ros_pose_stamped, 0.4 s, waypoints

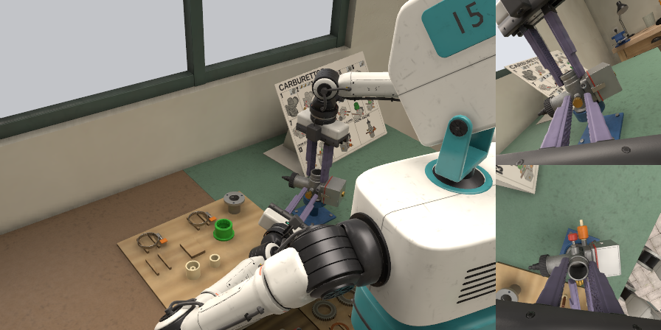R 544 -24 142, 0 0 -100, -91 -42 0, 34. L 513 16 99, 67 -74 0, -69 -62 -36, 22. Base. Camera -437 557 914, 78 -30 -55, -36 -93 1
right_pose: {position: {x: 0.5442, y: -0.0244, z: 0.1416}, orientation: {x: -0.843, y: 0.538, z: -0.002, w: 0.000}}
right_gripper: {position: 0.0341}
left_pose: {position: {x: 0.5130, y: 0.0159, z: 0.0995}, orientation: {x: 0.583, y: -0.400, z: 0.688, w: 0.166}}
left_gripper: {position: 0.0216}
base: {forward: 0.0000, left: 0.0000, turn_left: 0.000}

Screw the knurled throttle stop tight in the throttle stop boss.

right_pose: {position: {x: 0.5439, y: -0.0240, z: 0.1423}, orientation: {x: -0.843, y: 0.537, z: -0.001, w: 0.002}}
right_gripper: {position: 0.0000}
left_pose: {position: {x: 0.5132, y: 0.0161, z: 0.0999}, orientation: {x: 0.696, y: -0.121, z: 0.556, w: 0.439}}
base: {forward: 0.0002, left: -0.0001, turn_left: 0.000}
